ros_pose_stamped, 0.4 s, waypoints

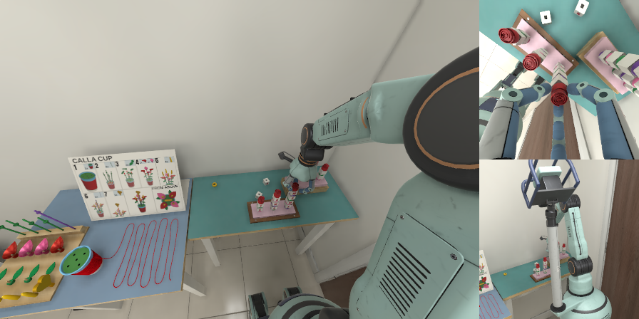R 384 -71 991, 0 -1 -100, 18 -98 1, 29, tips 0 -23 146, 19 12 145, -20 10 146. Base. Camera 53 199 1523, 69 -9 -72, -13 -99 0
pose: {position: {x: 0.3837, y: -0.0709, z: 0.9907}, orientation: {x: 0.996, y: 0.091, z: 0.000, w: 0.004}}
gripper: {position: 0.0294}
thumb: {thumb_x: 0.0000, thumb_y: -0.0227, thumb_z: 0.1457}
index: {index_x: 0.0193, index_y: 0.0119, index_z: 0.1453}
middle: {middle_x: -0.0203, middle_y: 0.0104, middle_z: 0.1459}
base: {forward: 0.0000, left: 0.0000, turn_left: 0.000}

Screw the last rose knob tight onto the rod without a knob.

pose: {position: {x: 0.3837, y: -0.0721, z: 0.9908}, orientation: {x: 0.866, y: 0.499, z: 0.000, w: 0.004}}
gripper: {position: 0.0287}
thumb: {thumb_x: 0.0000, thumb_y: -0.0224, thumb_z: 0.1457}
index: {index_x: 0.0182, index_y: 0.0105, index_z: 0.1454}
middle: {middle_x: -0.0204, middle_y: 0.0104, middle_z: 0.1458}
base: {forward: 0.0000, left: 0.0001, turn_left: 0.000}
